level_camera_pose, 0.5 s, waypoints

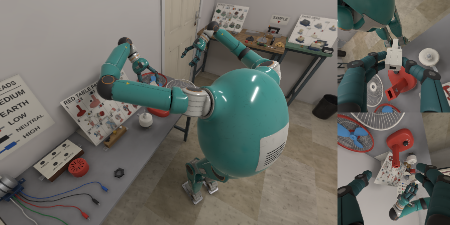R 130 486 954, -61 73 -30, 47 4 -88, 90, tips 0 -54 145, 12 53 147, -12 53 147. L -74 507 714, 57 76 -31, -80 45 -39, 24, tips 0 21 145, 12 -20 146, -12 -22 147. Base. Camera 796, 2 71 70, 100 -2 0
R533621489439573470547504412090t500500500i500500500m500500500 L482627429557576469420545461024t500500500i500500500m500500500 B500500500

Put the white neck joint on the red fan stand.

R531621487440573469549504413090 L477614446557581486424559527009t500482493i500514495m500514496
